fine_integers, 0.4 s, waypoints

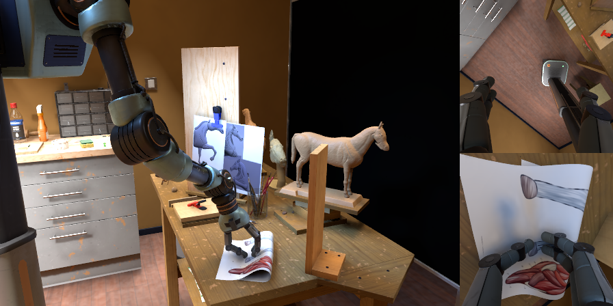R 316 -484 799, 15 -34 -93, 37 -85 37, 11, tips 0 -12 142, 12 15 145, -12 15 145. L 314 326 1377, 0 0 -100, 0 -100 0, 126, tips 0 75 145, 12 -74 147, -12 -74 147. Camera -561 -846 1353, 87 42 -25, 43 -90 -1
31569,-48363,79896,27094,5682,1080,1060,0,-1227,14243,1152,1544,14453,-1151,1541,14471,31420,32630,137713,-31410,-3,30,12610,0,7515,14544,1151,-7409,14653,-1151,-7409,14653

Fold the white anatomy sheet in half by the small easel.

31564,-48356,79877,27088,5675,1090,3709,0,-2681,14628,1151,2564,14744,-1151,2950,14847,31395,32668,137680,-31409,-1,16,12610,0,7515,14544,1152,-7410,14652,-1151,-7410,14652
